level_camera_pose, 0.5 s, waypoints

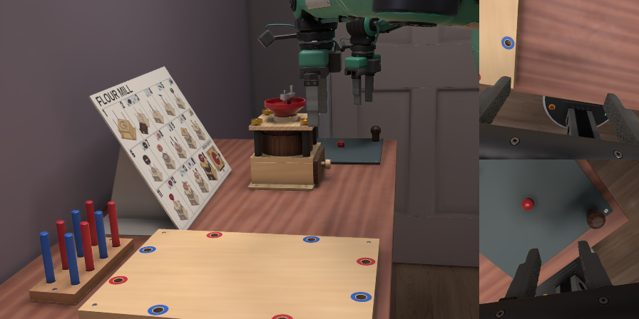R 332 310 1717, 0 100 0, 71 0 70, 44. L 134 226 1132, 0 100 0, 25 0 97, 108. Base. Camera 1253, -1 26 96, 100 6 0
R583578679500600500571500570044 L533557533500600500525500597108 B500500500

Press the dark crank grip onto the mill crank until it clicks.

R594591691500600500557500582044
